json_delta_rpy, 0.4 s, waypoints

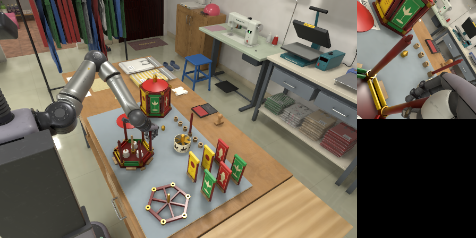R 60 -507 130, -4 6 -100, 34 -94 -7, 7, tips 13 27 105, 20 46 105, 5 47 105, -8 36 48. Base. Camera -695 -153 931, 64 -44 -63, -53 -85 5

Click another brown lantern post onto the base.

{"arm": {"position": {"x": -0.2, "y": -0.1, "z": -31.2}, "rotation": {"roll": -0.1, "pitch": 0.0, "yaw": 0.0}, "grip": 0.00, "thumb": {"thumb_x": 0.2, "thumb_y": 8.4, "thumb_z": -2.2}, "index": {"index_x": -1.3, "index_y": -3.9, "index_z": -1.6}, "middle": {"middle_x": -0.1, "middle_y": -4.1, "middle_z": -2.0}, "ring": {"ring_x": 0.0, "ring_y": -0.2, "ring_z": -0.6}}}
